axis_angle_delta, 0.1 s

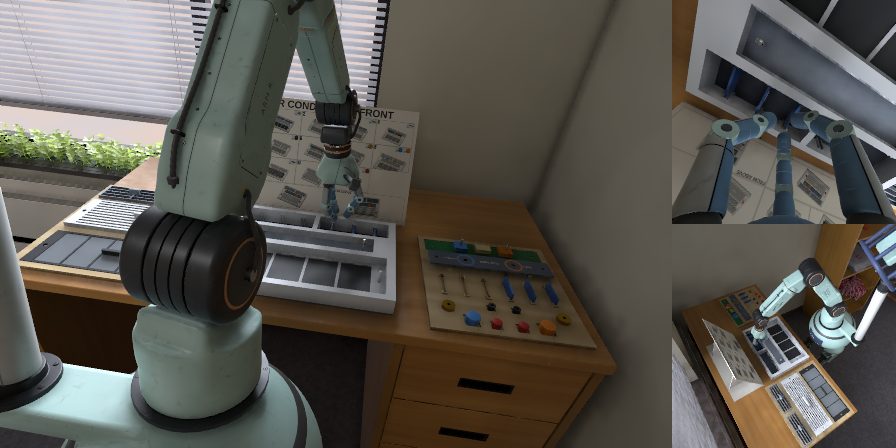R 434 -115 81, 2 -9 -100, 0 100 -9, 20, tips 0 -19 147, 15 9 146, -15 9 146. Base. Camera -364 -177 562, 84 7 -54, 13 -99 7

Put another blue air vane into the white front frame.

position: -1.7 -5.5 1.1; rotation: 0.88 0.46 0.05 0.7; gripper: 2.2; thumb: 0.0 0.0 0.0; index: 0.1 0.0 0.0; middle: -0.1 0.0 0.0
base: 0.0 0.0 0.0
